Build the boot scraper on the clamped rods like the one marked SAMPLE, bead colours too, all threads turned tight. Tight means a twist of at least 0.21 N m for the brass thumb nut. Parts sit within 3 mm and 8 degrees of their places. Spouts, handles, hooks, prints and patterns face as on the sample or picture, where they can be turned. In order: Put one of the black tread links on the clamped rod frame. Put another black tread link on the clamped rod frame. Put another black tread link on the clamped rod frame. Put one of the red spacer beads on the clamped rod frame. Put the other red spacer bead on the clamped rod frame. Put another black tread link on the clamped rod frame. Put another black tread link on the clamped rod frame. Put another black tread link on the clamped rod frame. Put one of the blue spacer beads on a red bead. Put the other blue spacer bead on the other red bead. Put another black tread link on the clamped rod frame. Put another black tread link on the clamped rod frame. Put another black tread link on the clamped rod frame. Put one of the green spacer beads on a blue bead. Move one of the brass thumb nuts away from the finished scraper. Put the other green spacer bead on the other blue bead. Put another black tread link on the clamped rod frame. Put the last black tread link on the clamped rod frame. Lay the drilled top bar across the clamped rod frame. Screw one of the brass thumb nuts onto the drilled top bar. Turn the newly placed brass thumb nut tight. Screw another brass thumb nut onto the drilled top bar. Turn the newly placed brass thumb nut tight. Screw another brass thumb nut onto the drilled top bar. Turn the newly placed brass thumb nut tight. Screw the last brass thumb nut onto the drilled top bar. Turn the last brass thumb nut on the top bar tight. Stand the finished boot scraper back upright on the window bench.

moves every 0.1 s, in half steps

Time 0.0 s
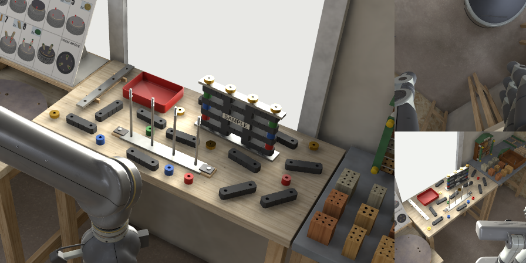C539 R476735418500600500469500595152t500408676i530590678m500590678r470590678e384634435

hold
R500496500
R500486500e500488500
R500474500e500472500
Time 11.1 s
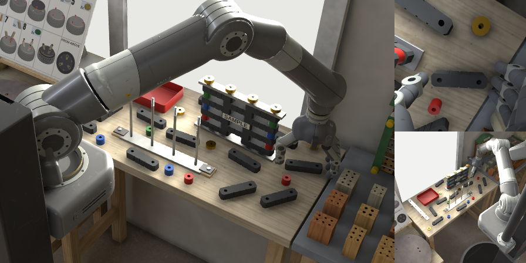C539 R592776560501599512599500487113t500431676i530568678m500568678r470568678e522648512

Rt500504500i500499500m500499500r500499500
Rt500499500i500498500m500498500r500498500
Rt500495500
Rt500501501i500496500m500496500r500496500
Rt500503500i500497500m500497500r500497500
Rt500506500i500495500m500495500r500495500
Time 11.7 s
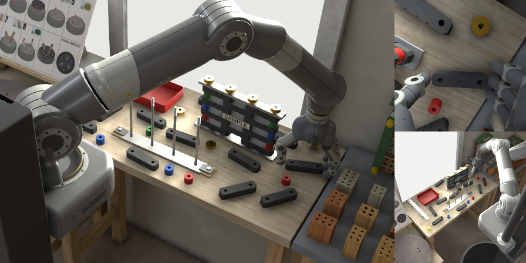C539 R592776560501599512599500487103t500435676i530561678m500561678r470561678e522648512

hold
Rt500504500m500500499
Rt500502500i500499500m500498500r500499500
Rt500507500i500497500m500495500r500497500
R500494500t500511500i500495500m500492500r500495500
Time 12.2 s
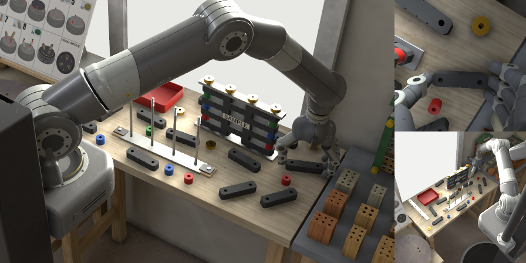C539 R592776560501599512599500487098t500439676i530556678m500560678r470556678e522648512

R500462500
R500426500t500511500i500495500m500489500r500495500
R500396500t500507500m500490500e477442485
R500384500t500504500i500499500m500491501r500499500e473440483
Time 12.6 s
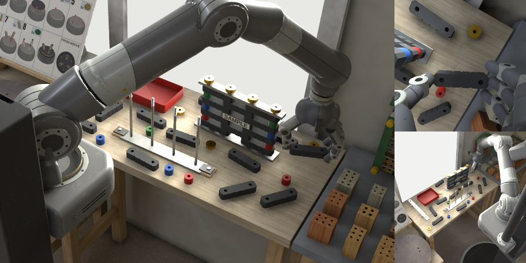C539 R592758560502599512599500487096t500441676i530551678m500561678r470551678e518639510

R500380500t500502500i500501500m500492501r500501500e468442486
R497380502t500502500i500502500m500493501r500502500e467448489
R494380502t500501500m500494500e467450489
R482386503t500501500i500502500r500502500
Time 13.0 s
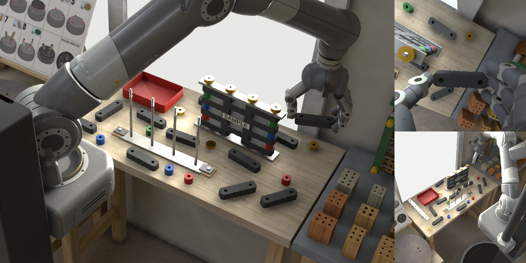C539 R591731560502599512599499487097t500440676i530553678m500560678r470553678e511627507

R445418510498504501500i500502500m500495500r500502500
R407456518498506501500t500501500
R385478522500508500500
R381488520500510500500i500501500r500501500
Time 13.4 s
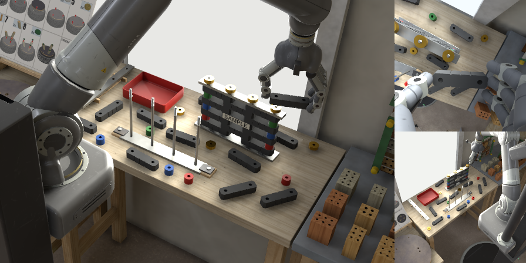C539 R570722564503599512598499482098t500438676i530554678m500560678r470554678e497612506

R381492520500510503500
R382492522500512503500
R382492522500512503500
R381492520498512501500
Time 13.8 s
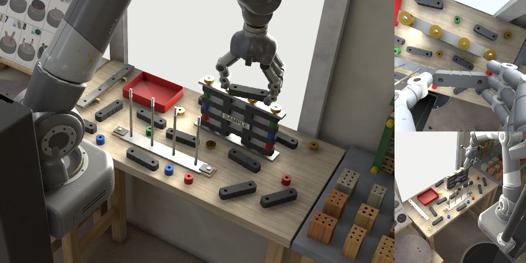C539 R544720569504599512596500473098t500438676i530554678m500560678r470554678e480601505

R381492520498514501500
R382492522500514503500m500496500
R382492522501512502500
R382492522500512500500
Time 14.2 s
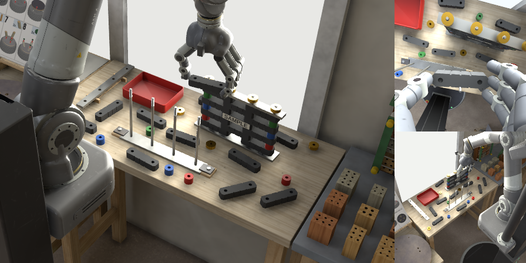C539 R517719573505599512593499463098t500438676i530554678m500560678r470554678e464594502

R381492520498512501500
R382492522500512503500
R384492521500510503500
R385496519501510502500
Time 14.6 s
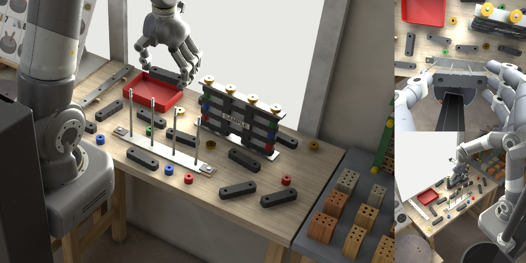C539 R491717578506599511589500455098t500438676i530554678m500560678r470554678e453591499

R400516519500508500500
R422536515498506501500
R459550508500504503500
R488550501501502502500
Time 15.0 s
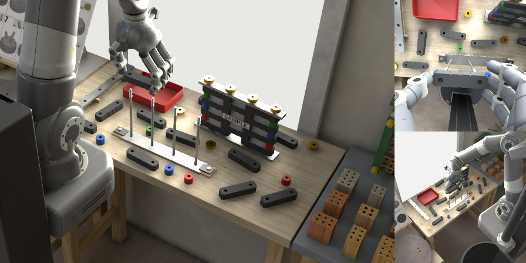C539 R477726580506599510587500451098t500438676i530554678m500560678r470554678e450591501

R499532498
hold
hold
hold
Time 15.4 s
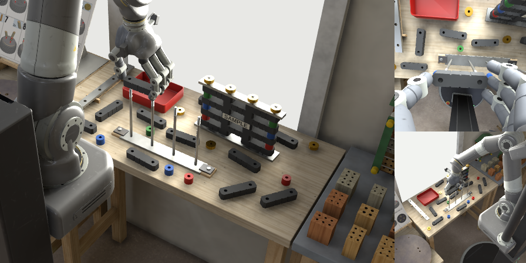C539 R477728580506599511587500451098t500438676i530554678m500560678r470554678e451592504

hold
hold
R503506500498502501500e514504505
R506514501
R506516501498502501500
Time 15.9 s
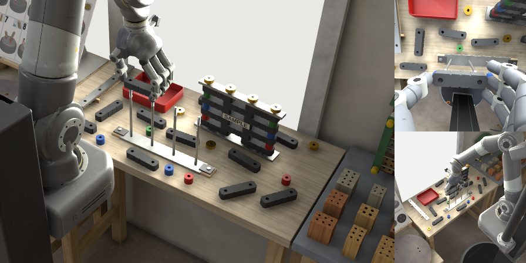C539 R477730580506599510587500450098t500438676i530554678m500560678r470554678e454593505

R501512502
R498510501
R500512500
hold
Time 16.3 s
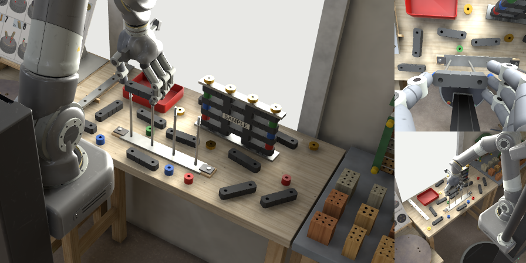C539 R478733581505599509586500449098t500438676i530554678m500560678r470554678e455594507

hold
hold
hold
R500526500
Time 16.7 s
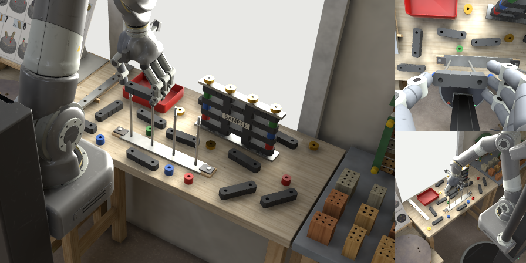C539 R478733581505599509586500449098t500438676i530554678m500560678r470554678e455594507

R500552500497500502500
R501556502484500509500
R504548505476500515500
R504544505473500517500
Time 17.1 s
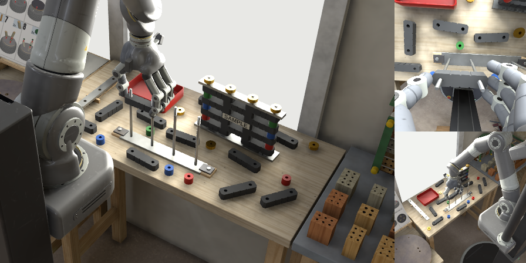C539 R478744581499600499586500449098t500438676i530554678m500560678r470554678e462600519

R504544505470500517500
R504546505470500517500
R502548503470500517500
R502548503470500517500
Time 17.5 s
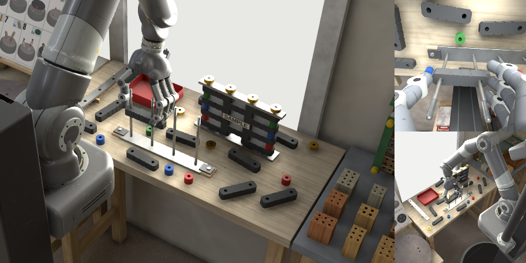C539 R478754581486596476586500449098t500438676i530554678m500560678r470554678e472613535

R502550503475500516500
R502560503485500511500
R501566502494500505500
R500556500
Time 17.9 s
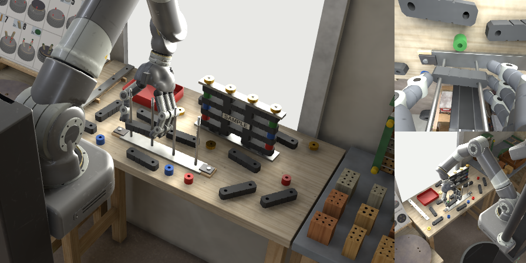C539 R478767582478590463586501449098t500438676i530554678m500559678r470554678e478628546

R500542497e512526513
R502520499
R500504500
hold
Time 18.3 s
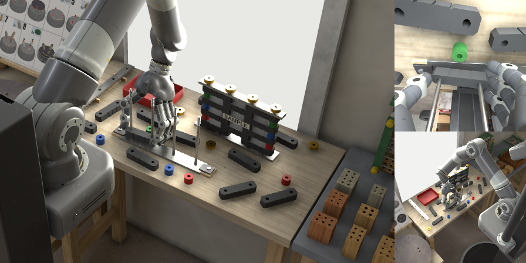C539 R478773582478590464586501449099t500437676i530554678m500559678r470554678e480632548

R500500500
Rt500502500m500497500
Rt500501500m500499500
Rt500499500i500501500m500501500r500501500
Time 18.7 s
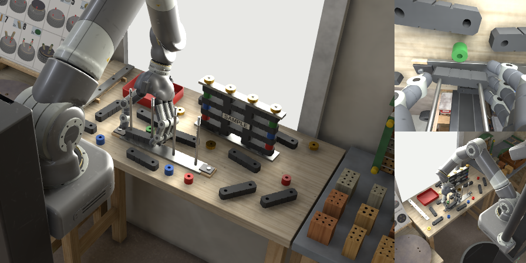C539 R478773582478591464586501449099t500437676i530554678m500559678r470554678e480632548

Rt500498500i500503500m500502500r500503500
Rt500496500i500504500m500504500r500504500
Rt500495500i500505500m500505500r500505500
Rt500493500i500511500m500508500r500511500
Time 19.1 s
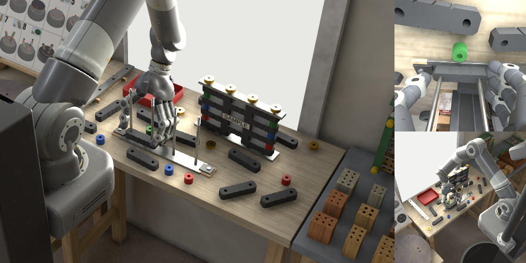C539 R478773582478591464586501449106t500434676i530558678m500563678r470558678e480632548

Rt500495500i500510500m500505500r500510500
Rt500497500
Rt500499500
hold
hold
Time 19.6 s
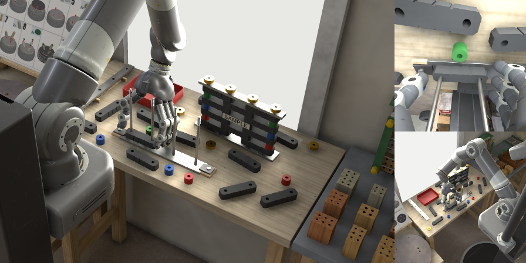C539 R478773582478591464586501449114t500430676i530568678m500568678r470568678e480631548

R500494500
R500468500
R500440500502500499500
R499424496511500492500
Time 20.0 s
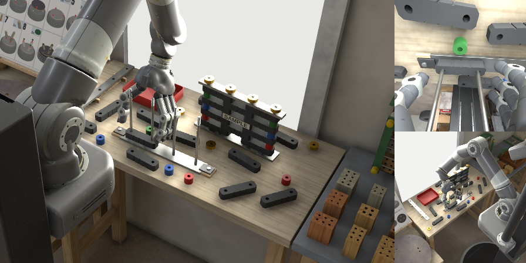C539 R478766582479591464586500449115t500430676i530568678m500568678r470568678e478627545

R498420494524500485500
R495424494533500481500
R495432494536500478500
R495436494539500476500
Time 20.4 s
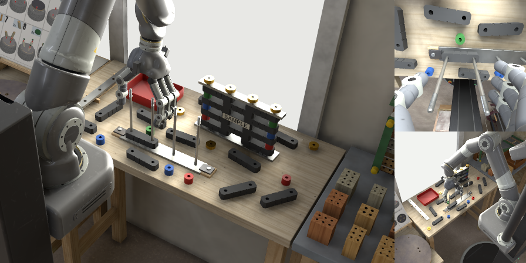C539 R478749581492599487586500449115t500430676i530568678m500568678r470568678e467606528

R495436494541500478500
R497424492528500484500
R499414496514500492500
R508414497505496496500
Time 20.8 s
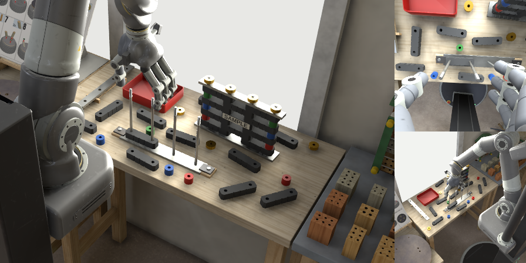C539 R478732580505599509586501449115t500430676i530568678m500568678r470568678e454594507

R520422490500492500500
R550454466498486501500
R581492445496478501500
R596522435494474502500
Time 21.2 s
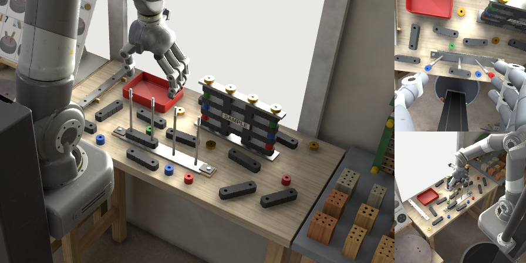C539 R488722573504599509591500459115t500430676i530568678m500568678r470568678e452591498

R596536435495470504500
R594542436496466501500
R593542434494464499500e559514506
R593542434494464499500
